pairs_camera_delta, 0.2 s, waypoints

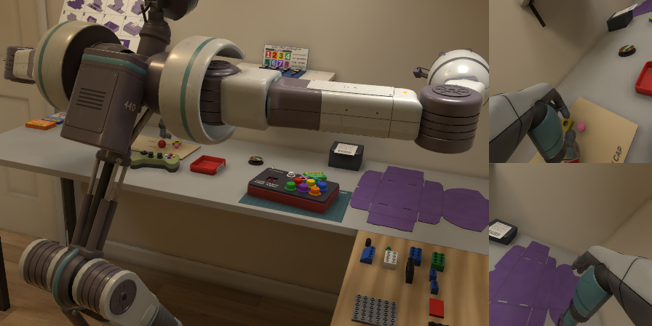R 606 -91 1545, -5 93 36, 61 -26 75, 119, tips 21 -14 152, 30 130 154, 6 130 155. L -290 -104 2102, -4 93 36, -75 21 -63, 15, tips 24 -34 133, 26 -83 135, 8 -55 93. Base. Camera 729, 5 -93 -36

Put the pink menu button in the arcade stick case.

R: position x=+0 y=+1 z=+0 thumb thumb_x=+0 thumb_y=+0 thumb_z=+0 | L: position x=-3 y=+9 z=+6 rotation rx=+0.7 ry=-0.6 rz=+0.1 grip=+1 thumb thumb_x=+0 thumb_y=+0 thumb_z=+0 index index_x=+0 index_y=+0 index_z=+0 middle middle_x=+0 middle_y=+0 middle_z=+0 | base forward=+0 left=+0 turn_left=+0.0
